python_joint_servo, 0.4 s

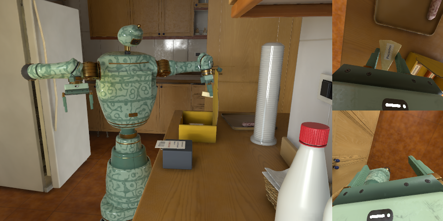R joints 114 86 -96 138 -128 100 -158, 383 -338 151, 34 1 -94, 1 -100 -1, 110. L joints 127 89 -107 126 131 -126 -33, 365 438 162, 10 17 -98, 92 -40 3, 44. Torso joints 323. Base. Camera 1653 -420 451, -89 38 -25, 40 92 0
right.servo_j([1.987, 1.500, -1.677, 2.415, -2.232, 1.752, -2.764])
right.gripper.move(0.110)
left.servo_j([2.223, 1.548, -1.865, 2.197, 2.289, -2.204, -0.575])
left.gripper.move(0.044)
torso.move(0.323)
base.move(0.000, 0.000, 0.000)

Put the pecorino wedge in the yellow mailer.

right.servo_j([1.913, 1.501, -1.592, 2.415, -2.234, 1.766, -2.772])
left.servo_j([2.269, 1.234, -1.990, 2.236, 2.227, -1.997, -0.440])
left.gripper.move(0.042)
torso.move(0.321)
